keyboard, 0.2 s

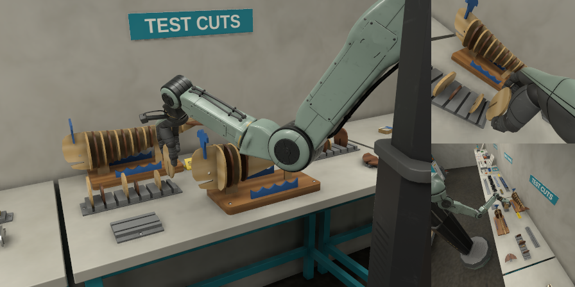R -162 388 1094, 3 99 10, -35 -8 93, 66, tips 19 14 149, 27 110 150, 5 89 148, -16 95 146. Base. Camera 1307, -2 31 95, 100 5 0

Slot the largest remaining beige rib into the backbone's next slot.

> d20 r38 s3 x15
